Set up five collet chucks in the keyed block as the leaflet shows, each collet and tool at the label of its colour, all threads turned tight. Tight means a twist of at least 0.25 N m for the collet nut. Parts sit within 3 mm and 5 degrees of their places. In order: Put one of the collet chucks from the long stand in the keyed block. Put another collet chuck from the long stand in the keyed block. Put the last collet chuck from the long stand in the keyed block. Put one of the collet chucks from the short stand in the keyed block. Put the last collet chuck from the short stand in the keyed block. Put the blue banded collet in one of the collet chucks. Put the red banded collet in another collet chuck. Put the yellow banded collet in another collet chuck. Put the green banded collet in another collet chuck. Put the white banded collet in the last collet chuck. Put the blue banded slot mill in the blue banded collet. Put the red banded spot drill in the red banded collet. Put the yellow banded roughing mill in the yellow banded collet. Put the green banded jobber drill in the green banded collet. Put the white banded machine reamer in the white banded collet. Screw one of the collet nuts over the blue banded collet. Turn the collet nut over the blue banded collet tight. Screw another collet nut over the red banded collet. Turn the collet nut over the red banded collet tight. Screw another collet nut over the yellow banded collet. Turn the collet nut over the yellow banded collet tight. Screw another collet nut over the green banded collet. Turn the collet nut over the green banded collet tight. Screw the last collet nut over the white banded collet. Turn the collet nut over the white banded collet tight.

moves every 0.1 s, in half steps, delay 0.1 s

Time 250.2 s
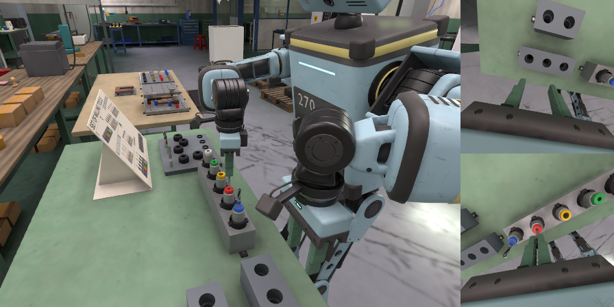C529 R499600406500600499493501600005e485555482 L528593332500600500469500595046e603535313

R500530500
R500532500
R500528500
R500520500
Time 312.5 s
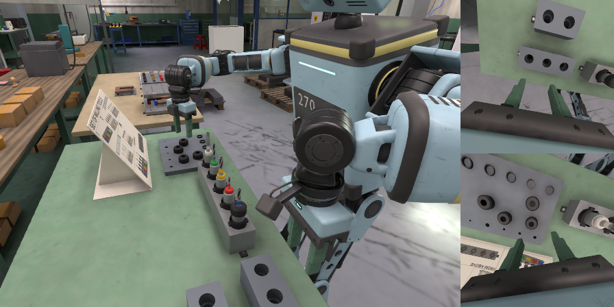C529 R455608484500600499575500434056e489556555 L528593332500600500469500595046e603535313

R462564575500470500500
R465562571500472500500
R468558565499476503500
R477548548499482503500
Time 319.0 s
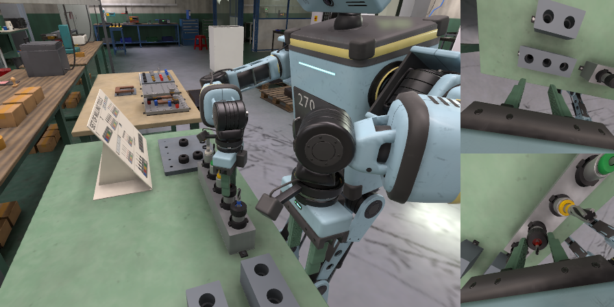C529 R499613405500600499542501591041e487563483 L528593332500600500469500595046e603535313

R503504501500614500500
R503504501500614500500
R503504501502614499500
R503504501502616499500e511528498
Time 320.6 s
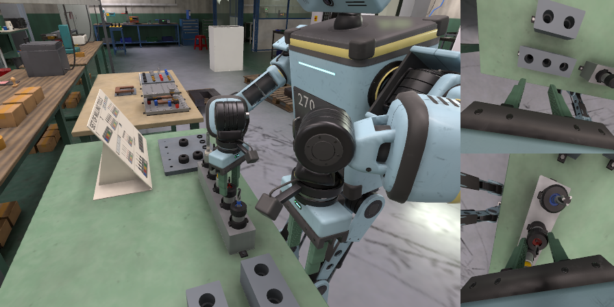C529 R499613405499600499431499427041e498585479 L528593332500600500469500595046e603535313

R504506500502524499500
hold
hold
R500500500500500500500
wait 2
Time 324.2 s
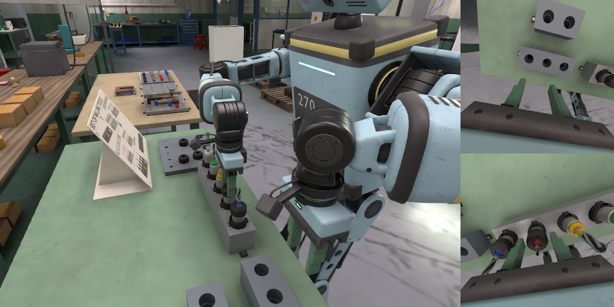C529 R499613405499600500464499593051e485555482 L528593332500600500469500595046e603535313

R500500500500392500500
R500500500499394498460
R500500500499428498460
R500500500500474500460
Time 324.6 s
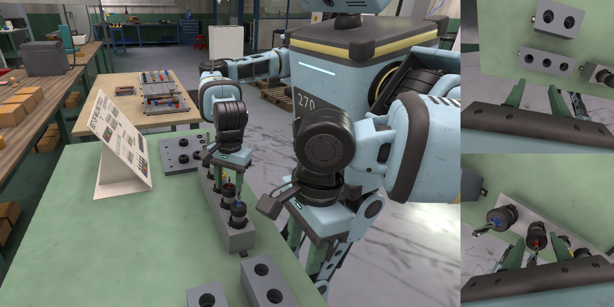C529 R499613405499600499407499536045e485553482 L528593332500600500469500595046e603535313

R498500501500496500490
R498500501500502500490
R498500501500540500490
R498502501499586498500
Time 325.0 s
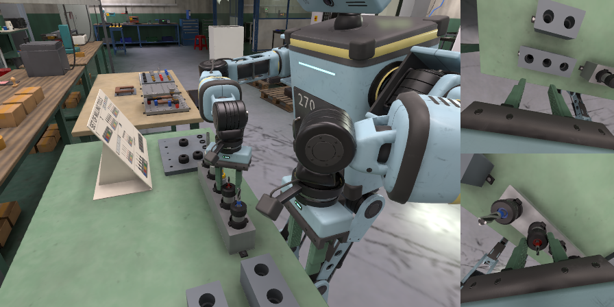C529 R499613405499600499403500525041e485553482 L528593332500600500469500595046e603535313

R498502501499608498500
R500502500499612498500
R500502500499614498500
R502502499499614498500
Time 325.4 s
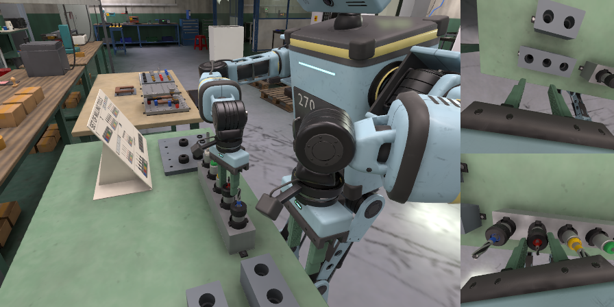C529 R499613405499600499437501578041e485555483 L528593332500600500469500595046e603535313

R502502499499614498500
R501502497497614499500e502518503
R499502498497614499500
R501502497499612498500
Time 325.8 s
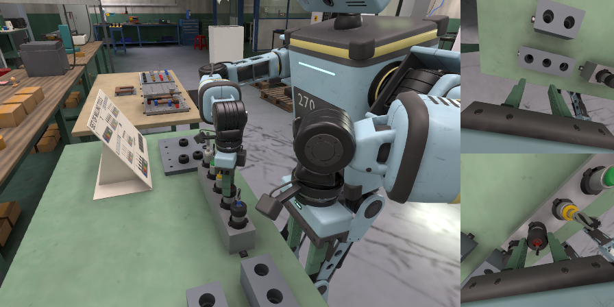C529 R499613405500600499519501598041e485557483 L528593332500600500469500595046e603535313

R501502497499612498500
R500502496500614500500
R498502497500614500500
R498502497498614501500
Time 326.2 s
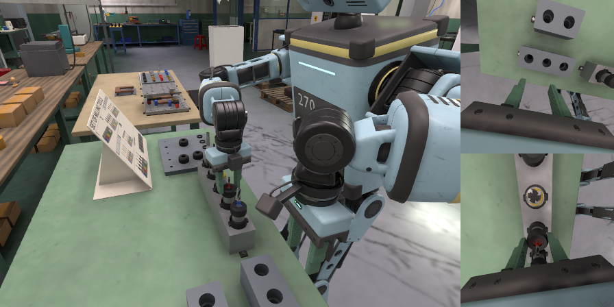C529 R499613406500600499592500539041e486560483 L528593332500600500469500595046e603535313

R498502497498614501500
R498502497500614500500e505522501
R498504497500614500500
R498504497500614500500
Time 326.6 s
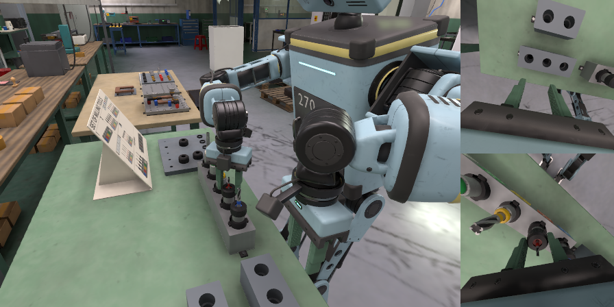C529 R499613406500600499589499455041e487563483 L528593332500600500469500595046e603535313

R496504498500612500500
R497504499500614500500
R497504499500614500500
R497504499500614500500
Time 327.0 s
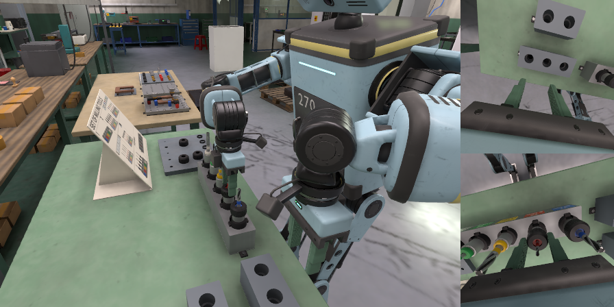C529 R499613405500600499523499403041e488567483 L528593332500600500469500595046e603535313

R497504499500614500500
R497504499500614500500e512530497
R497504499500614500500
R498504501500610500500
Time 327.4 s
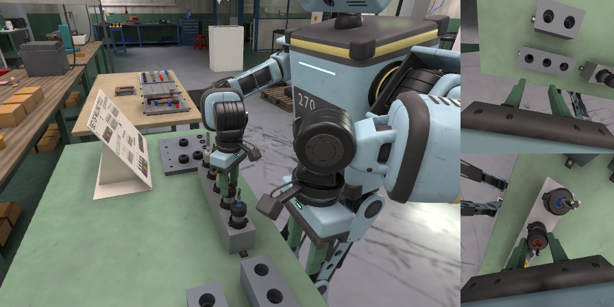C529 R499613405500600498441499420041e490572482 L528593332500600500469500595046e603535313

R498504501500574500500
R498504501500530500500
hold
hold
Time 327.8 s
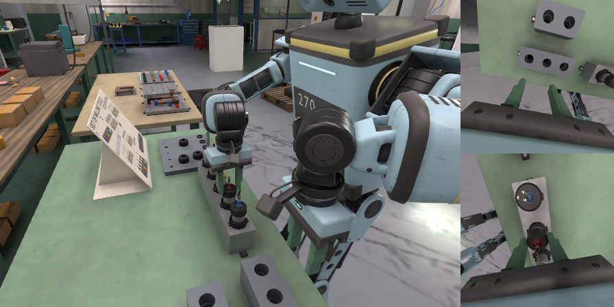C529 R499613405500600498407499462041e491576482 L528593332500600500469500595046e603535313

R500500500500500500500
hold
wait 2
R500500500500500500511
hold
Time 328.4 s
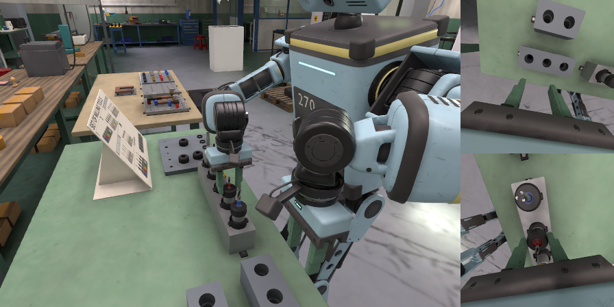C529 R499613405500600498407499464041e492576482 L528593332500600500469500595046e603535313

hold
R500500500
R500500500500498500500
R500502500500470500500
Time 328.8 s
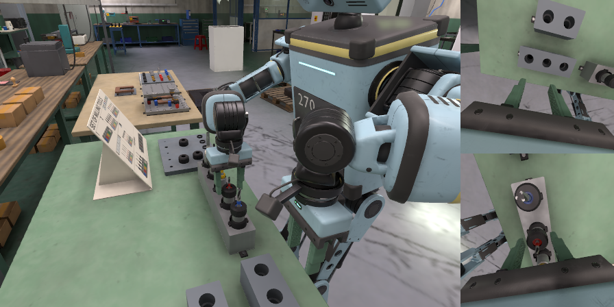C529 R499613405500600498407499464052e492576482 L528593332500600500469500595046e603535313

R499502503500426500500
R499502503500400500500
R500500500500394500500
R500500500500392500500
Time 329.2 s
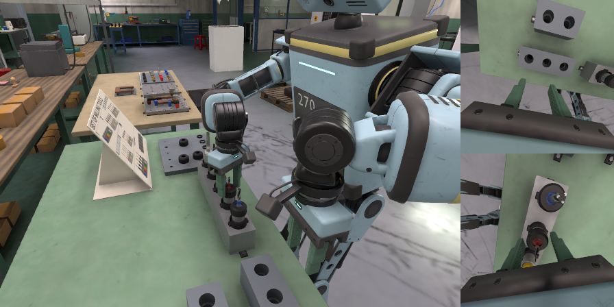C529 R499613405501600498434499425052e490573482 L528593332500600500469500595046e603535313

R500500500499392498500
R500500500499392498500
R500500500499394498500
R500498500499394498500
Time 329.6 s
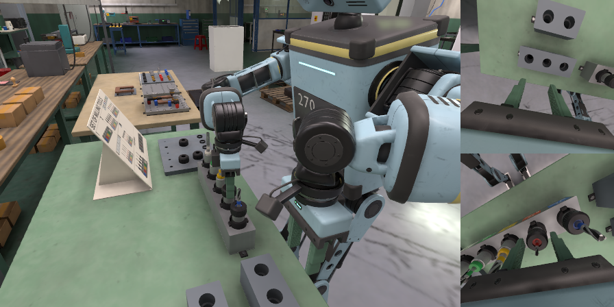C529 R499613405501600499511499401052e488568482 L528593332500600500469500595046e603535313

R500500500499392498500
R498500501497392499500
R500500500497392499500
R500498500500392500500
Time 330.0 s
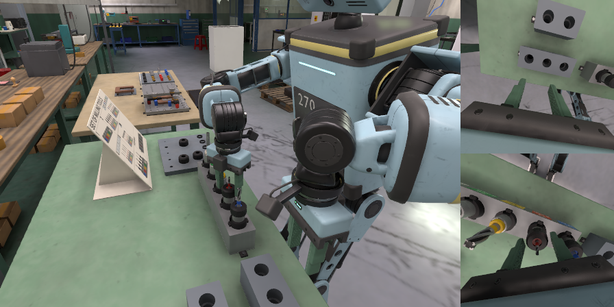C529 R499613405502600500586499449052e487564482 L528593332500600500469500595046e603535313

R500498500500394500500
R500500500499394498500
R498500501499392498500
R500500500499392498500
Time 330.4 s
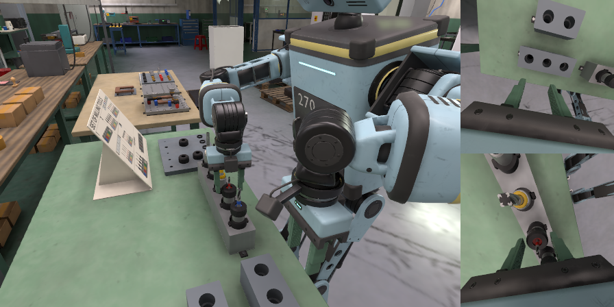C529 R499613405501600501598499518052e486561482 L528593332500600500469500595046e603535313

R499500498499392498500
R499500498498392501500
R500500500498394501500
R500500500499394498500
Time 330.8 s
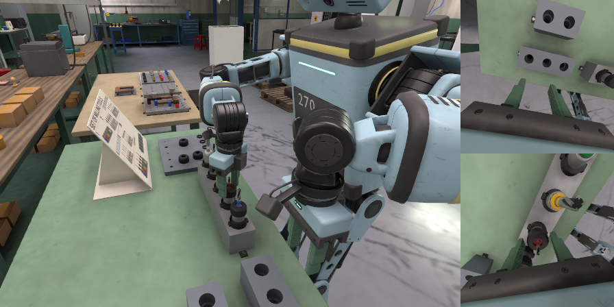C529 R499613405499600501544500590052e486558482 L528593332500600500469500595046e603535313

R498500501501392497500
R498500501500392500500
R500500500498392501500
R502500499499392498500
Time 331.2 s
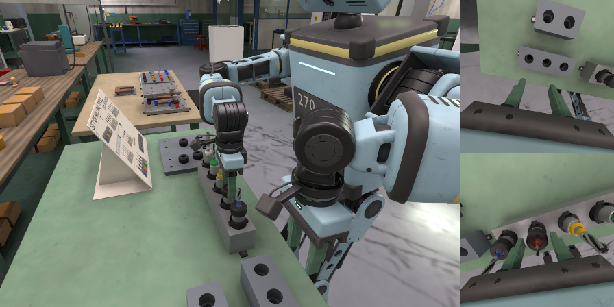C529 R499613405499600500464500593052e485556482 L528593332500600500469500595046e603535313

R500498500500392500500
R499498498500394500500
R499500498499394498460
R500502500499422498460
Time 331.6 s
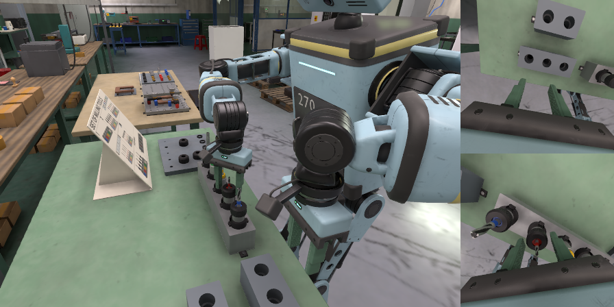C529 R499613405499600499407499537051e485554482 L528593332500600500469500595046e603535313

R501500502500466500460
R498500501501492502490
R498500501500500500490
R498500501500530500490
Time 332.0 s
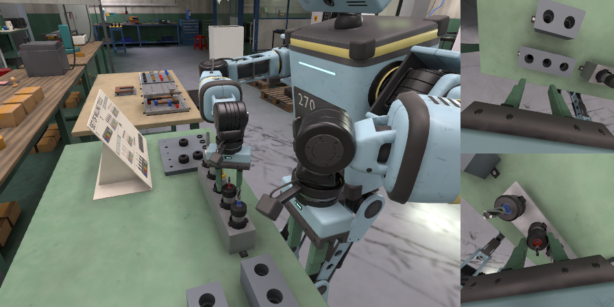C529 R499613405499600499401499512041e485553482 L528593332500600500469500595046e603535313

R498502501500578500500
R500502500501606497500
R501502502499612498500
R501502502499612498500e502518503
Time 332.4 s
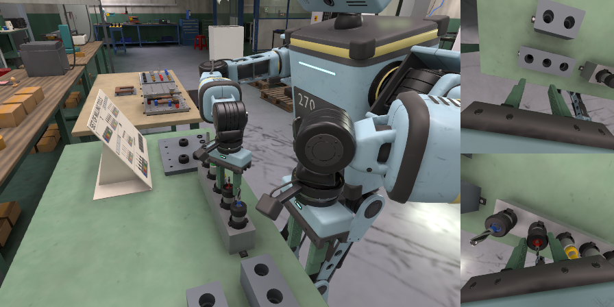C529 R499613405499600499425500566041e485554482 L528593332500600500469500595046e603535313

R502502499499614498500
R502502499499614498500
R502502499498614497500
R502504499499614498500
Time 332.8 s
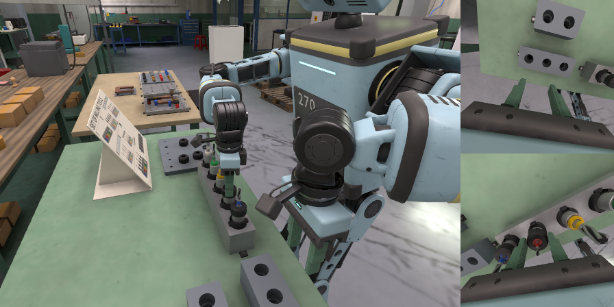C529 R499613405499600499491501600041e486557483 L528593332500600500469500595046e603534313

R502504499499614498500
R501504497499612498500
R502504496500612500500
R501504497500614500500
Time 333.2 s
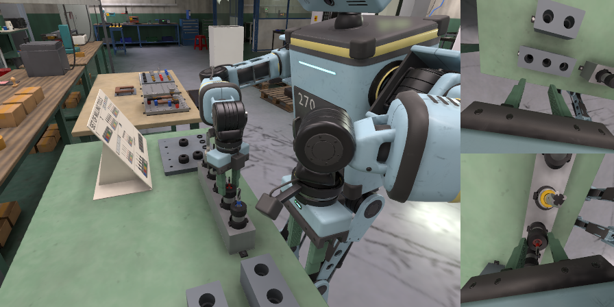C529 R499613406500600499570501571041e486559483 L528593332500600500469500595046e603534313

R500504496499614498500
R500504496500614500500
R500504496500614500500e504524500
R500504496498614501500
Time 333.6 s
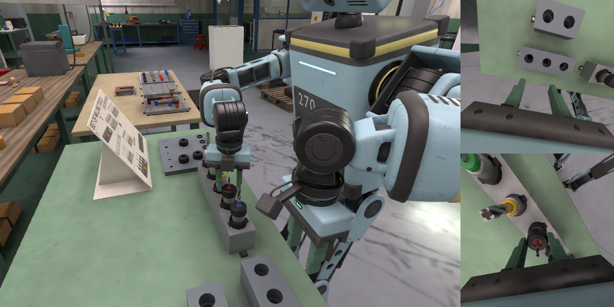C529 R499613406500600499598500481041e486562483 L528593332500600500469500595046e603534313

R498504497498614501500
R498504497499612498500
R498504497500614500500
R498506497500614500500
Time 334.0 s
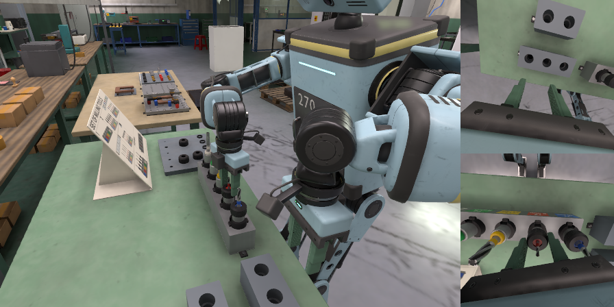C529 R499613405500600499549499413041e487566483 L528593332500600500469500595046e603535313

R499506498500614500500
R497506499500614500500
R497506499500612500500e512530500
R497506499500614500500
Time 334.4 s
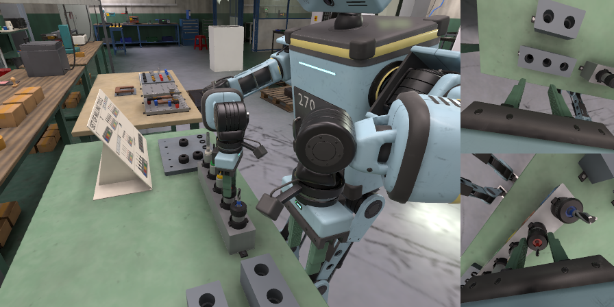C529 R500613405500600498465499406041e489570482 L528593332500600500469500595046e603535313

R498506501500614500500
R498506501500584500500
R499506503500536500500
R499506503500508500500
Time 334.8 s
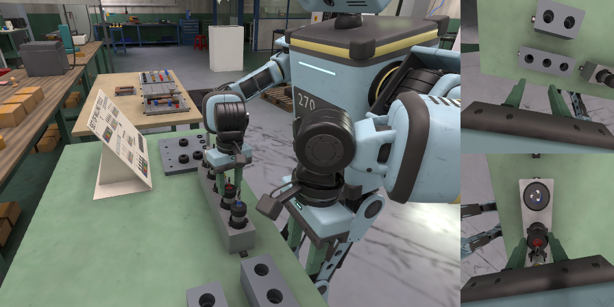C529 R499613405500600498413499451041e491576482 L528593332500600500469500595046e603535313

hold
R500500500500500500500
hold
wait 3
R500500500500500500510
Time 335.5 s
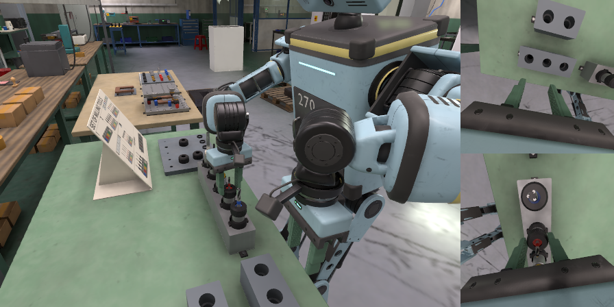C529 R499613405500600498412499452041e492576482 L528593332500600500469500595046e603535313

hold
hold
hold
R500500500500478500500
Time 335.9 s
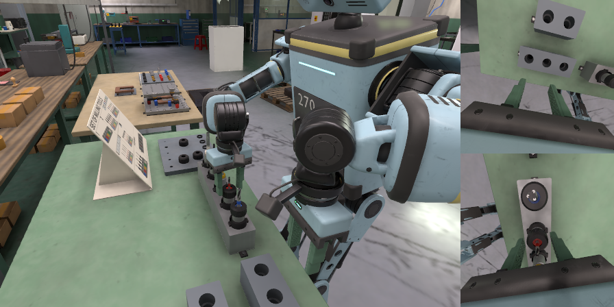C529 R499613405500600498412499452051e492576482 L528593332500600500469500595046e603535313

R499502503500436500500
R499502503499406498500
R498502501499396498500
R498500501500394500500
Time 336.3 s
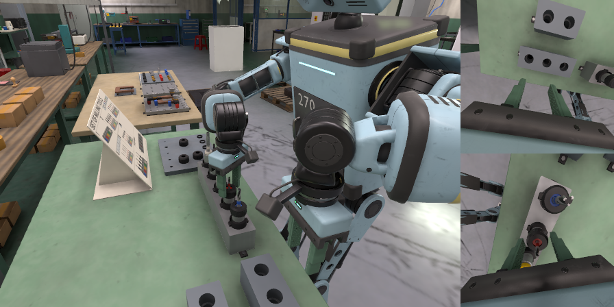C529 R499613405501600498448499414051e490573482 L528593332500600500469500595046e603535313

R500500500500394500500
R500500500499394498500
R500500500499394498500
R500500500499396498500
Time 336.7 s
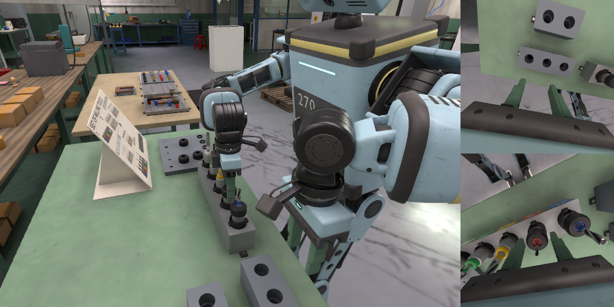C529 R499614405501600499517499401051e488569483 L528593332500600500469500595046e603535313

R500500500499396498500
R500500500499394498500
R500498500497394499500
R500500500498394501500
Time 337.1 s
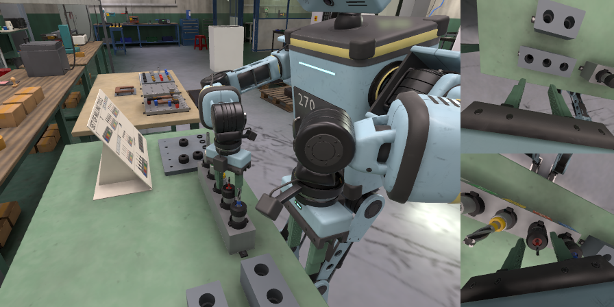C529 R499614405502600500588498453051e487565482 L528593332500600500469500595046e603535313

R500500500500394500500
R500500500499394498500
R500498500499396498500
R500500500500416500460
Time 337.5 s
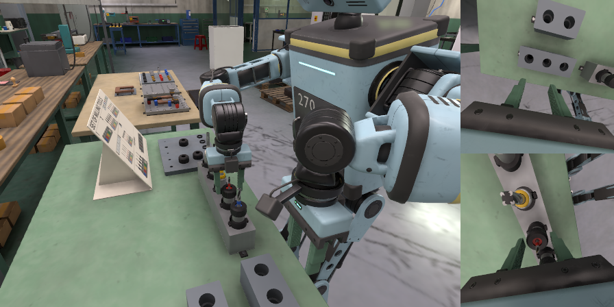C529 R499614405501600501598499522051e486561482 L528593332500600500469500595046e603535313

R500500500500456500460
R500500500500488500460
R500500500500500500490
R500500500497520499490
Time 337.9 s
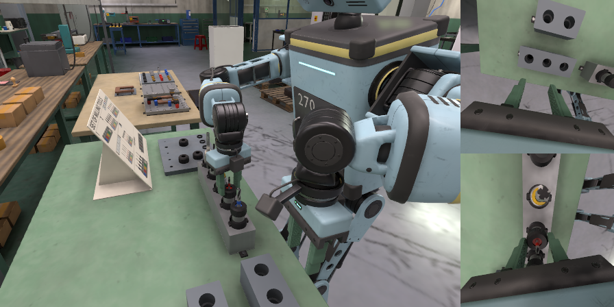C529 R499614405500600501581499558041e486560482 L528593332500600500469500595046e603535313

R499502498496560500490
R499502498497590502500
R499502498498600501500e503520505
R499502498498600501500
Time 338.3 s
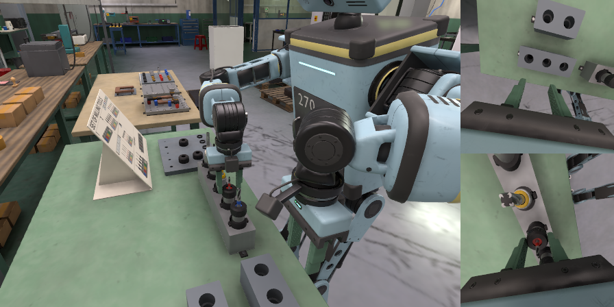C529 R499614405501600499598500522041e486561483 L528593332500600500469500595046e603535313

R499502498501600502500
R500502500501600502500
R500502500500600500500
R500504500500600500500
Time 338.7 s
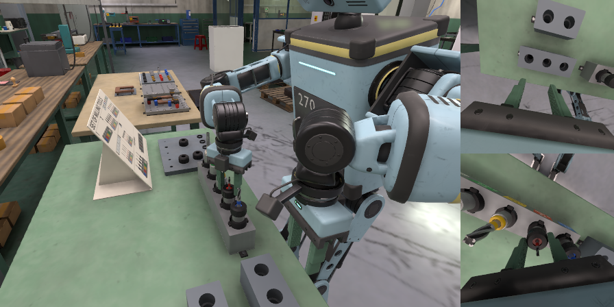C529 R499614405500600498580499440041e487565483 L528593332500600500469500595046e603535313

R500504500502600499500
R500504500502586499500
R500504500502556499500
R500502500501532502500
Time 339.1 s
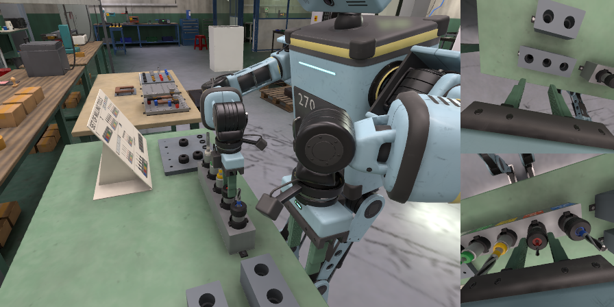C529 R499614405500600498524498403041e488568483 L528593332500600500469500595046e603535313

R500502500501522502500
R500502500502522499500
R500502500502522499500e505512497
R500504500502522499500
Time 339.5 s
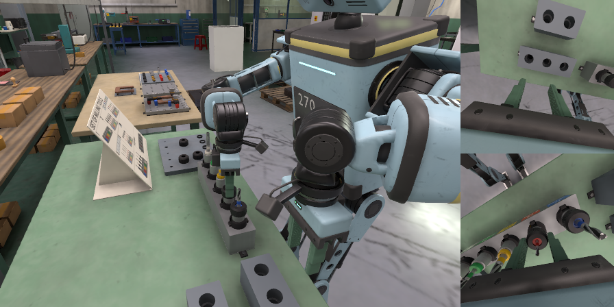C529 R499613405500600498506498400041e488569483 L528593332500600500469500595046e603535313

R500504500502522499500
R500504500502522499500
R500504500502522499500
R500504500500524500500
